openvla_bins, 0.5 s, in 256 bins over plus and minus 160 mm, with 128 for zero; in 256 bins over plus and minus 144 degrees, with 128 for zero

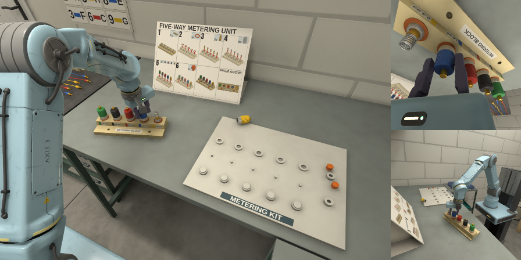R -211 -56 816, 5 70 71, -70 53 -47, 37. Base. Camera 599, -5 -71 -70

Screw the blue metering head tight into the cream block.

142 129 125 125 90 89 132 128 128 128
